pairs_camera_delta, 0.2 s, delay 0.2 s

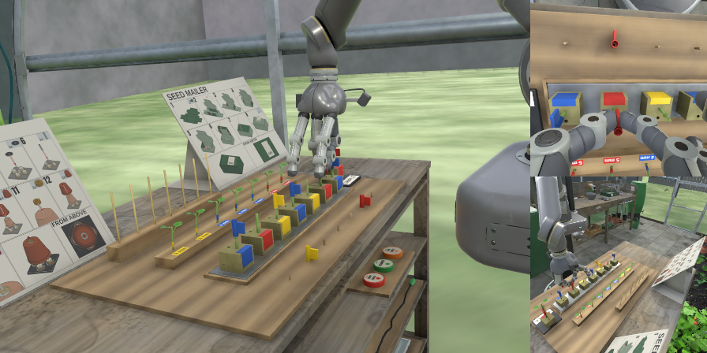R 130 -31 1117, 2 99 16, -50 15 -85, 0, tips 0 -13 175, 30 94 176, 0 9 177, -30 94 176. Camera 381, -8 -96 -26

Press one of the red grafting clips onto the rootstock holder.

position x=+2 y=+12 z=+3 thumb thumb_x=+0 thumb_y=+12 thumb_z=-5 index index_x=+0 index_y=+1 index_z=+0 middle middle_x=+0 middle_y=-20 middle_z=-10 ring ring_x=+0 ring_y=+0 ring_z=+0
